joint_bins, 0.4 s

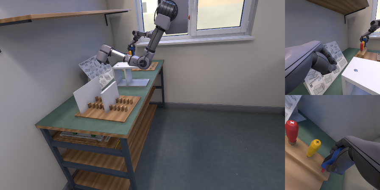R joints 37 37 53 46 -63 -30, 599 -586 988, 1 0 -100, 100 9 1, 40, tips 15 19 124, 23 74 126, 5 74 126, -13 72 122, -33 68 109. L joints 23 5 92 64 -76 -22, 584 98 1057, -3 -66 -75, -76 50 -42, 0, tips 14 -38 123, 20 -48 125, 5 -50 124, -11 -51 122, -37 -88 109. Torso joints 577. Base. Camera -107 1310 1417, 28 -84 -47, -96 -26 -11

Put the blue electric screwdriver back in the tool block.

128 128 128 128 128 128 156 128 119 128 129 137 128 128 137 128 127 137 128 126 138 128 128 128 128 128 128 128 0 128 128 128 128 128 128 128 128 128 128 128 128 128 128 128 128 128 128 128
